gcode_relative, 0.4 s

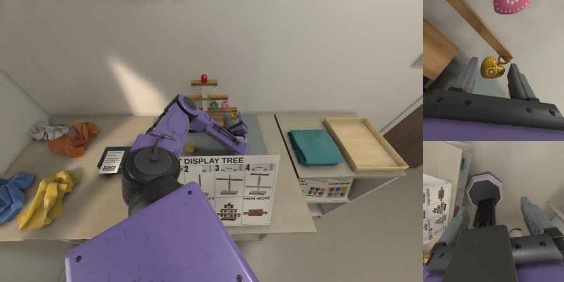R 385 -177 391, 0 0 -100, 0 -100 0, 94. L 550 547 91, 53 85 0, 68 -43 59, 54. Base. Head 57 52. Camera 91 64 709, 34 52 -78, 84 -54 0

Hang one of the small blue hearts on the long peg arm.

T2 G91 G1 X-13.1 Y-21.2 Z0.3 A-0.2 B0.7 C0.3 S48.6
